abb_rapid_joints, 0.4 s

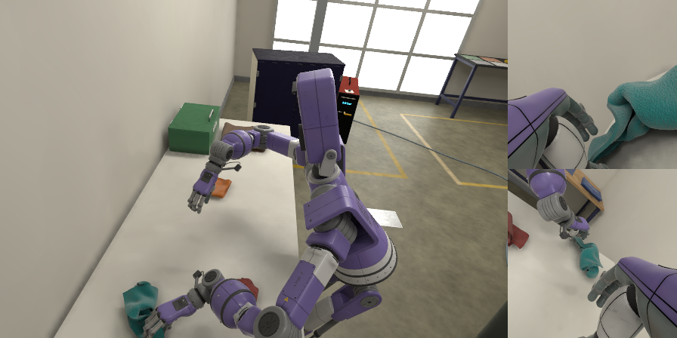R joints 103 50 -73 115 82 -58 -10, 494 -70 193, 17 0 -98, 33 94 6, 50, tips 15 14 124, 21 79 125, 4 79 125, -12 80 122. L joints 74 56 -81 105 -12 -84 108, 558 342 30, 43 33 -84, -66 -51 -54, 40, tips 15 -20 124, 21 -74 125, 4 -74 126, -13 -75 121. Torso joints 418. Base. Camera 318 872 991, -1 -84 -54, -99 -5 9
T_ROB_R: MoveAbsJ [103.2,50.2,-72.8,115.1,81.6,-58.1,-9.7], vmax, fine, tool0;
T_ROB_R: g_MoveTo 49.7;
T_ROB_R: Set_thumb [15.1,14.4,124.2];
T_ROB_R: Set_index [21.2,79.2,125.5];
T_ROB_R: Set_middle [4.1,79.1,125.3];
T_ROB_R: Set_ring [-12.4,80.0,121.8];
T_ROB_L: MoveAbsJ [73.6,55.6,-80.9,105.3,-12.0,-84.5,108.2], vmax, fine, tool0;
T_ROB_L: g_MoveTo 39.5;
T_ROB_L: Set_thumb [14.6,-19.6,124.3];
T_ROB_L: Set_index [20.8,-74.3,125.3];
T_ROB_L: Set_middle [4.4,-73.9,125.7];
T_ROB_L: Set_ring [-12.6,-74.9,121.5];
Set_torso [418.1];
Set_base [0.0,0.0,0.0];

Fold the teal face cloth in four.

T_ROB_R: g_MoveTo 49.8;
T_ROB_R: Set_thumb [15.3,14.8,124.3];
T_ROB_R: Set_index [21.2,79.3,125.5];
T_ROB_R: Set_middle [4.1,79.0,125.2];
T_ROB_R: Set_ring [-12.4,79.8,121.7];
T_ROB_L: MoveAbsJ [73.6,55.5,-80.8,105.0,-12.0,-84.2,108.1], vmax, fine, tool0;
T_ROB_L: g_MoveTo 27.0;
T_ROB_L: Set_thumb [14.6,-24.9,124.3];
T_ROB_L: Set_index [20.8,-67.6,125.3];
T_ROB_L: Set_middle [4.4,-65.7,125.7];
T_ROB_L: Set_ring [-12.6,-68.2,121.5];
Set_base [-0.1,-0.1,0.0];
